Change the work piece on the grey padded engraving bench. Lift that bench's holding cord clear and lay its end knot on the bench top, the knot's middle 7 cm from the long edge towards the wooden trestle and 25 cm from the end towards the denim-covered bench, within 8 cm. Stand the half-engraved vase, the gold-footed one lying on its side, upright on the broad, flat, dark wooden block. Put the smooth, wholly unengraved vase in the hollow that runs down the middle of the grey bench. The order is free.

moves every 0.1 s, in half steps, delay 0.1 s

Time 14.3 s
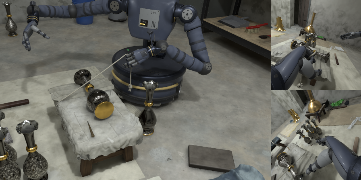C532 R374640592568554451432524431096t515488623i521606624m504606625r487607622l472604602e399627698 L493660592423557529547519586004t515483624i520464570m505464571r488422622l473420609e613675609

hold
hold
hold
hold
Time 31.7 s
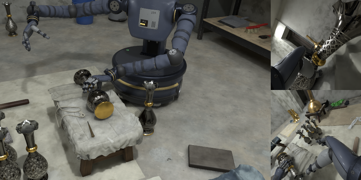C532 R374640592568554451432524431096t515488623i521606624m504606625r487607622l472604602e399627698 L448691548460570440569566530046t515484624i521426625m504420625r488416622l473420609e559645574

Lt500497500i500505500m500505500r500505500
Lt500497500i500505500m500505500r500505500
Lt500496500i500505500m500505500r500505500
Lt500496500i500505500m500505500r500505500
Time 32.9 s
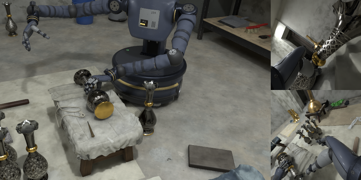C532 R374640592568554451432524431096t515488623i521606624m504606625r487607622l472604602e399627698 L448691548460570440569566530025t515480624i521444626m504434626r488423622l473419609e559645574

Lt501484497i500508496m500505498r500503499
Lt503469490i499515492m500509496r500504499l500501500
Lt504461484i499519490m500511495r500506499l500502500
Lt502469487i499515492m500509496r500507499l500503500
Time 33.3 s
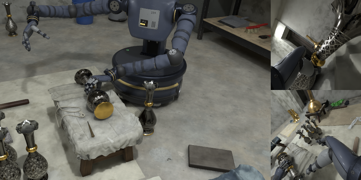C532 R374640592568554451432524431096t515488623i521606624m504606625r487607622l472604602e399627698 L448691548461570440569565531002t517464620i520452622m504441623r488426621l473419609e559645574

Lt500479492i500511495m500506498r500507499l500504500
L500494500t499488497i501508498m500502500
L500488500l500504500
L500478500i502509497m500499501r500505499
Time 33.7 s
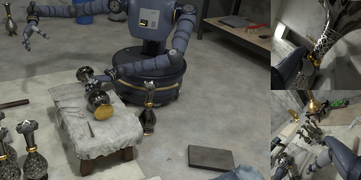C532 R374640592568554451432524431096t515488623i521606624m504606625r487607622l472604602e399627698 L448691548460570441569566531003t517466622i519452623m504443622r488429621l473421609e559645574

L498468501t498480493i499510495m500501500r500505499l500503500
L500456500t497475490i499510495m500503499r500505499l499503500
L500450500t498472488i500512494m500504498r500506499l499503500e504468482
L500456500498500497500t497473488r500506499l500503500e502468483
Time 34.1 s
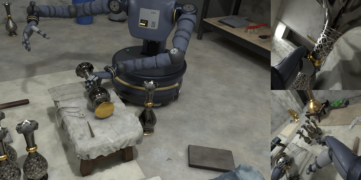C532 R374640592568554451432524431096t515488623i521606624m504606625r487607622l472604602e399627698 L448683548460570441569566531003t519467622i520454622m504443623r488430621l473424609e561641571

L500466500i499511495l500504500e501476489
L499476498t497474489i500511494r500507498e499484493
L500484500e501488494
L500494500t496473488i498508496m500502499e502492496
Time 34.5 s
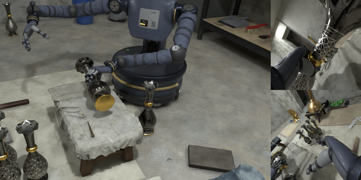C532 R374640592568554451432524431096t515488623i521606624m504606625r487607622l472604602e399627698 L448677548460570440569565531002t519467622i521455622m504444622r488431621l474424609e561638570

Le499496498
hold
L498498501t496475490i502513494m500501500l500503500
hold
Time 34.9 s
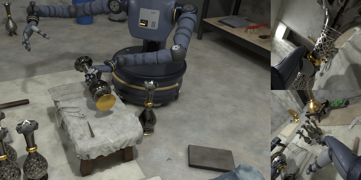C532 R374640592568554451432524431096t515488623i521606624m504606625r487607622l472604602e399627698 L448676548460570440569565531002t517466621i518453622m504445622r487432621l473425609e561638570

hold
L510496497t495474489i501510495m500499500
L525490493501500502500
L545482486505498503500e548488483
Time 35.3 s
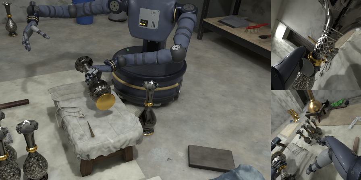C532 R374640592568554451432524431096t515488623i521606624m504606625r487607622l472604602e399627698 L449676547460570441569566531002t517466621i518454622m504445622r487431621l473425609e564637569

L562478479508498504500t496475490i502511495m500502499e565482480
L582472472511498507500e586478481
L592468469512496509500e600476485
L595466466513496510500t495475490i501510496r501507498e602474491
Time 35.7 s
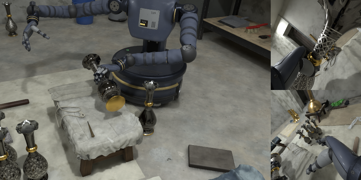C532 R374640592568554451432524431096t515488623i521606624m504606625r487607622l472604602e399627698 L465670542457572446564567538002t516466621i518454622m504445622r487431621l473425609e582634565

L597468468513496510500e603472498
L597470468515496509500e605472507
L595474469515496509500e602478517
L595478469517496512500e601480525
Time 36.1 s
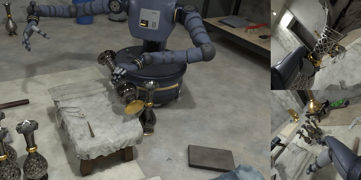C532 R374640591568554451432524431096t515488623i521606624m504606625r487607622l472604602e399628699 L486664535452574453557567548002t515467621i518453623m504446622r488432621l473424609e605629566

L598484466518494514500e600482534
L598490466518494514500e595484540
L600496465520494515500e590488547
L600500465521494517500m500502499r500506498l498504500e583492552
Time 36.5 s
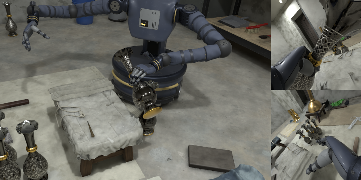C532 R374640591568554451432524431096t515488623i521606624m504606625r487607622l472604602e399628699 L508661528445574462547565560002t515467621i518453623m504446622r488432621l473424609e625626574

L601504467524494517500e576494555
R498502501 L601508467525494519500e566496555
L601510464525494519500e557506557
L601512464525494519500e549512556
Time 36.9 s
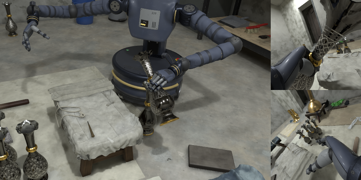C532 R374640591568554451432524431096t515488623i521606624m504606625r487607622l472604602e399628699 L530663520435571474534558574001t514467621i518453623m504447621r488432620l473424609e640626586

L603514466523492520500e539518553
L601516467523492520500
L599520468524490517500
L596524471521488517500
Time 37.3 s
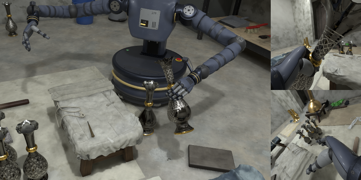C532 R374640591568554451432524431096t515488623i521606624m504606625r487607622l472604602e399628699 L552667513425564484521547586001t513466621i518453623m504447621r488431620l472423609e648631597

L595528472519488518500
L593536473519486518500t499477491i501510495m500499500
L590538475518482516500
L588546482517480515500
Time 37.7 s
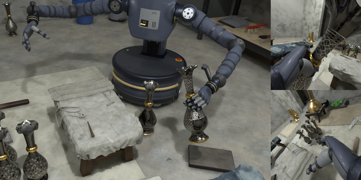C532 R374640591568554451432524431096t515488623i521606624m504606625r487607622l472604602e399628699 L573675507418555485506534594000t511466621i518454622m504447621r488434620l472422609e649636604

L586552484515480513500
L585556485515480513500t502477492l499506500
L585558485515478513500e487536513
L584560488515478513500e483538508
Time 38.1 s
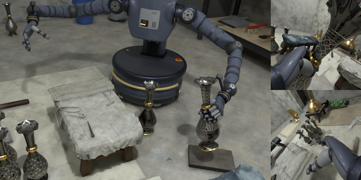C532 R374640591568554451432524431096t515488623i521606624m504606625r487607622l472604602e399628699 L592687502414547479488521597000t511466621i518454622m504446621r488434620l472422609e648643608

L578560490514478512500e483530501
L555548493509484508500
L529534495505492503500
L510516497
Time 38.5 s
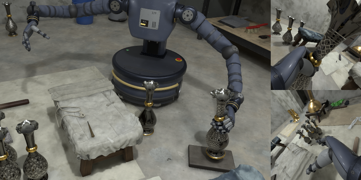C532 R374640591568554451432524431096t515488623i521606624m504606625r487607622l472604602e399628699 L606699500413541472473510596000t511465621i518454622m504446621r488434620l472422609e644649608

Lt503478492r499504499l498506500
L498496501
hold
hold
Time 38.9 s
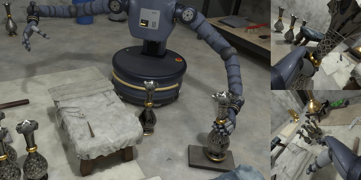C532 R374640591568554451432524431096t515488623i521606624m504606625r487607622l472604602e399628699 L607701500413541471473510596000t512465621i518454622m504446621r487435620l471423609e644649607

L500496500502498499500
L500500500
L503504500501500504500
L506508501500502510500
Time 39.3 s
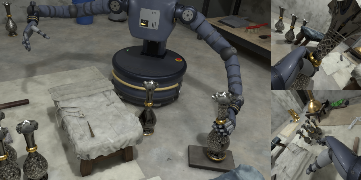C532 R374640591568554451432524431096t515488623i521606624m504606625r487607622l472604602e399628699 L607701500413540471472509596000t512465621i518454622m504446621r487436620l471423609e643650607

L506514501501500512500t504476491i501514495m500504500l499507500
L504518502500500510500t504476491i501513496r501500501l498506500
L501516502
L500512500500500500500t503475490i499511496
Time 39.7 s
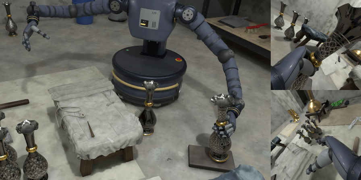C532 R374640591568554451432524431096t515488623i521606624m504606625r487607622l472604602e399628699 L608705500410532471472506596000t513465622i522452625m504450621r488438619l474424608e639654605

L500508500
Lt503473489i496511495r500501500l495505500
L500504503
Lt503473489i495515493
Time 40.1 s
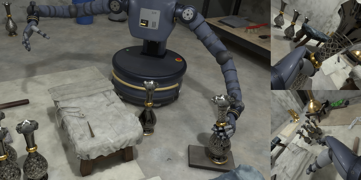C532 R374640592568554451432524431096t515488623i521606624m504606625r487607622l472604602e399627699 L608706499410532471472506596001t515465621i523449626m504450621r488438620l474424608e638654604

Lt502475491i497519491r500501500
Li498513494
L500502500i497509496r500501500l495507501
L504502499502500503500i498511495r500501500
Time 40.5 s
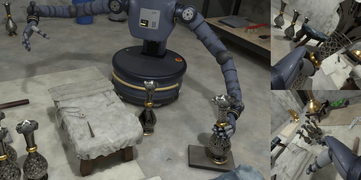C532 R374640592568554451432524431096t515488623i521606624m504606625r487607622l472604602e399628699 L609706499410532471472506596000t515463621i520453624m504450621r488439620l474422608e638654604

L509504498505500506500i500514493l496507501
L512506496506500508500i501517492r500501500l496506500
L515508493506500511500
L516508495506500511500t502478491i500515493r500501500
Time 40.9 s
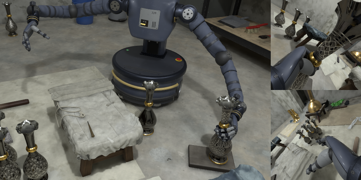C532 R374640592568554451432524431096t515488623i521606624m504606625r487607622l472604602e399628699 L612706498408527472472502596000t515462621i520453624m504450621r488440620l473422608e634655601

L512508496505500509500
L509506498505500506500
Li499513494r500501500l495507501
L498504501501500502500
